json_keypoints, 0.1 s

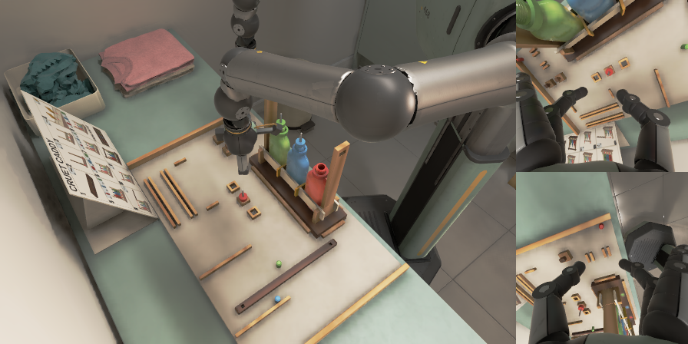R 551 -196 155, 1 1 -100, -96 -28 -1, 51, tips 0 -35 145, 23 100 132, 0 34 147, -23 102 129. L 571 124 211, -7 -16 -99, 5 99 -16, 43, tips 0 31 144, 23 -99 132, 0 -30 147, -23 -103 129. Base. Camera 569 719 949, -3 -60 -80, -100 7 -1
{"right": {"points": [549.9, -196.4, 274.9, 584.9, -185.8, 155.3, 516.9, -205.3, 154.6], "thumb": [0.0, -34.9, 145.0], "index": [23.0, 99.9, 131.6], "middle": [0.0, 33.5, 146.7], "ring": [-23.0, 102.4, 128.9]}, "left": {"points": [578.5, 142.3, 328.8, 572.1, 154.8, 205.5, 569.1, 92.4, 215.6], "thumb": [0.0, 31.3, 144.4], "index": [23.0, -99.2, 132.2], "middle": [0.0, -29.6, 146.6], "ring": [-23.0, -102.5, 129.0]}, "base": [0.0, 0.0, 0.000]}

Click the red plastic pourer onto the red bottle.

{"right": {"points": [549.8, -196.3, 274.8, 585.0, -185.5, 155.1, 516.4, -205.1, 154.4], "thumb": [0.0, -35.3, 145.0], "index": [23.0, 103.1, 128.5], "middle": [0.0, 34.1, 146.7], "ring": [-23.0, 102.5, 128.8]}, "left": {"points": [591.6, 139.0, 270.2, 571.5, 152.5, 148.4, 579.2, 90.0, 156.8], "thumb": [0.0, 31.6, 144.4], "index": [23.0, -101.3, 129.8], "middle": [0.0, -29.8, 146.5], "ring": [-23.0, -102.7, 128.9]}}
